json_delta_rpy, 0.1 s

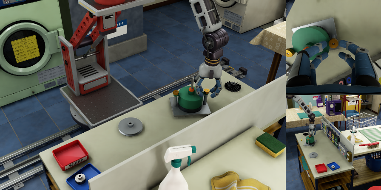R 827 82 96, 0 0 -100, 67 74 0, 29, tips 18 -23 146, 18 22 146, -18 22 146, -18 -23 146. Base. Camera 1536 -772 911, -64 46 -61, 58 81 0

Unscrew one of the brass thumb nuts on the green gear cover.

{"arm": {"grip": 0.14, "thumb": {"thumb_x": 0.0, "thumb_y": 3.2, "thumb_z": 0.0}, "index": {"index_x": 0.0, "index_y": -1.3, "index_z": 0.0}, "middle": {"middle_x": 0.0, "middle_y": 3.0, "middle_z": 0.0}, "ring": {"ring_x": 0.0, "ring_y": -2.8, "ring_z": 0.0}}}
